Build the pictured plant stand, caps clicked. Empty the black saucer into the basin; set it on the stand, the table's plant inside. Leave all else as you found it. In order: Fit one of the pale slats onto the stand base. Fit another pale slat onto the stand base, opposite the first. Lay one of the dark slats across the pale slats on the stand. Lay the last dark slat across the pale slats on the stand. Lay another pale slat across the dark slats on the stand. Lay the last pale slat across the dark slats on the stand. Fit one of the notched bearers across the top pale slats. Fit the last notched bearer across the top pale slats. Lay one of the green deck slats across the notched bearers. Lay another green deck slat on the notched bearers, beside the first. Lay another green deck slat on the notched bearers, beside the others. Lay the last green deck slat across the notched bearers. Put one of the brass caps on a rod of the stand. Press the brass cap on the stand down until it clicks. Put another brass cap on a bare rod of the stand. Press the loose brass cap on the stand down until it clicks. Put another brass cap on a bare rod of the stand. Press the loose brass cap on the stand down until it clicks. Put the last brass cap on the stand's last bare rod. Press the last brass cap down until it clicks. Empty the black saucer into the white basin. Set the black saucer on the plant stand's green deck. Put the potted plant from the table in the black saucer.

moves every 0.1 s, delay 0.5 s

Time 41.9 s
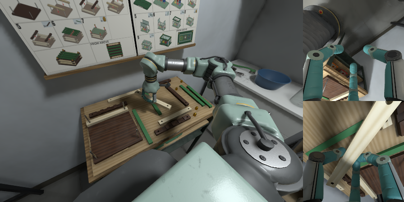C545 R497615363501600503450503414020t500473646i506512641m493512641e567559351 L377604230500600500405500470049t500533647i528483646m472484647e371550159 E466546

R466498444501473501500
R466498444501473501500
R466498444501473501500
R466498443500473500500
R467498445500473500500
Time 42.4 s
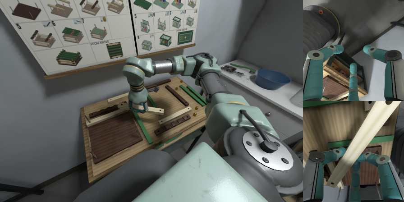C545 R482610340500600505486505401020t500473646i507512641m493512641e552556355 L377604230500600500405500470049t500533647i528483646m472484647e371550159 E466546

R470499448501475500500
R476500459501480500500
R484502471501486501500
R492502485
hold
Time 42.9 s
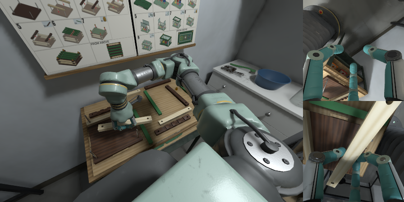C545 R467610317498600506525506403020t500473646i507512641m493512641e528556354 L377604230500600500405500470049t500533647i528483646m472484647e371550159 E466546

R502500498499499500500
R502499500
hold
R501498500
R501499499
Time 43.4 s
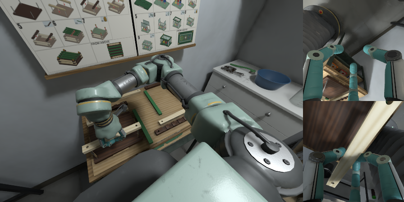C545 R459611303496600506547507412020t500473646i507512641m493512641e510555350 L377604230500600500405500470049t500533647i528483646m472484647e371550160 E466546

R502502499
R503504499
R504506498
R503505498500499500500
R503506499
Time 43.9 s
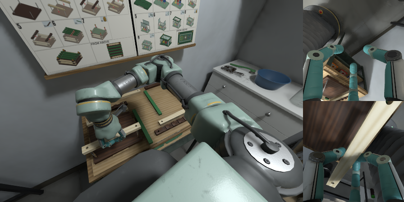C545 R459611303497600505548506412020t500473646i507512641m493512641e509555350 L377604230500600500405500470049t500533647i528483646m472484647e371550160 E466546

R502506499
R502506500
R502506500
R502506500
R502504499
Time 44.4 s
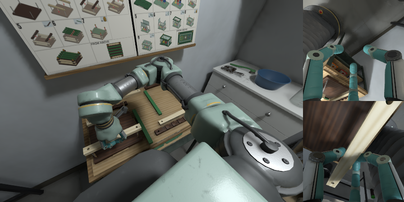C545 R459613302497600505548506413020t500473646i507512641m493512641e509557350 L377604230500600500405500470049t500533647i528483646m472484647e371550160 E466546

R501502499
hold
hold
hold
hold
